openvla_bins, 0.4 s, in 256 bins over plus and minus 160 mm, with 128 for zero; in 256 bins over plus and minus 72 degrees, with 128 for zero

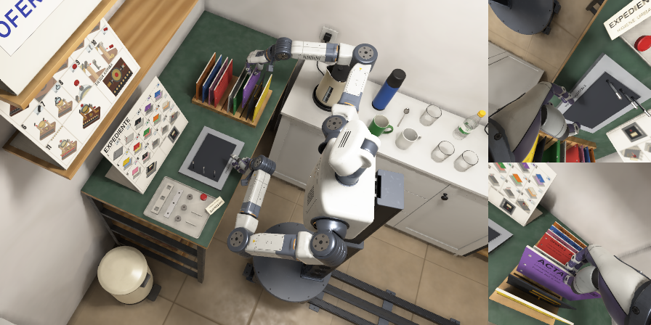R 40 -404 1857, -10 45 89, -92 -38 9, 0, tips 15 40 123, 23 54 125, 6 54 125, -10 42 57, -22 41 52. L -45 -11 1832, -71 -48 51, -21 -55 -81, 46, tips 15 -20 124, 24 -73 125, 7 -88 126, -10 -40 66, -21 -39 60. Camera 1703, 10 -45 -89

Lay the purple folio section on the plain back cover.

123 141 62 117 142 127 0 128 128 128 128 128 128 128 128 128 128 128 128 128 128 128 154 148 74 141 117 152 102 128 128 128 128 128 128 127 136 128 128 128 128 128 128 128
